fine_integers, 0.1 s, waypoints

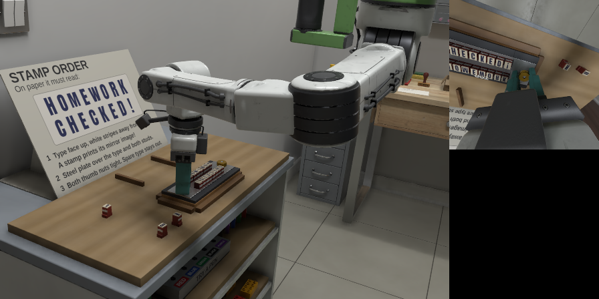R 653 247 61, 0 0 -100, -47 88 0, 23. Base. Camera 184 1010 487, 42 -84 -35, -88 -47 7
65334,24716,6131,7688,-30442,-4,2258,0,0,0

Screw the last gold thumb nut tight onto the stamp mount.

65415,24718,6130,7773,-30427,-2,2858,16,5,0
